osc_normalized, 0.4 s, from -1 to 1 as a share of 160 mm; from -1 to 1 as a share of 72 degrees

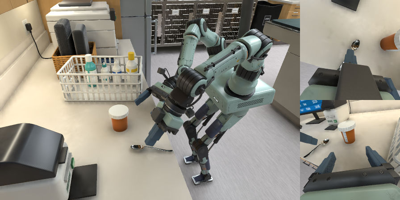R 493 323 36, 83 44 -35, 47 -88 0, 94. L 511 513 41, 54 9 -84, 16 -99 0, 0. Camera 602 943 489, -17 -82 -55, -98 20 1

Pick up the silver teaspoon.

[0.000, 0.000, 0.000, 0.000, 0.000, 0.000, -1.00, -0.025, 0.005, -0.011, 0.029, 0.003, -0.091, 0.40]
